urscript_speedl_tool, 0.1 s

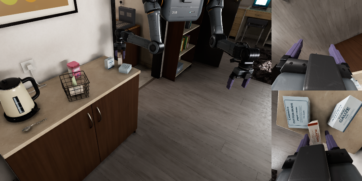R -124 695 1445, -2 98 -19, -100 0 9, 56. L 627 604 891, 0 100 0, -98 0 -19, 94. Base. Camera 776, 1 59 81, 100 -2 0

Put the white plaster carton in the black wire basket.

speedl(in_tool([0.000, 0.000, 0.000, 0.00, 0.00, 0.00]), a=5) # right
rq_move(203) # right
speedl(in_tool([0.000, 0.000, 0.000, 0.00, 0.00, 0.00]), a=5) # left
rq_move(0) # left
set_base([0.000, 0.000, 0.00])
